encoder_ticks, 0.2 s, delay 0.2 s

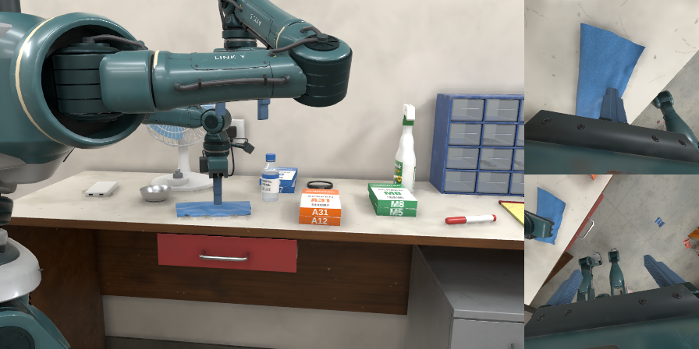R joints 92 43 -63 114 -76 115 -105, 380 -172 395, 0 0 -100, 0 -100 0, 110. L joints 76 16 -88 79 74 -87 26, 504 46 146, 3 4 -100, -61 -79 -5, 0. Torso joints 374. Base. Camera -247 -827 469, 71 67 -22, 69 -72 1
3096,2536,1327,3345,1180,3354,848,110,2910,2231,1050,2946,2891,1059,2340,0,374,0,0,2048

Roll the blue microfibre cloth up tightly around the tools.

3096,2536,1327,3345,1180,3354,848,110,2891,2222,1039,2924,2871,1078,2333,0,374,0,0,2048
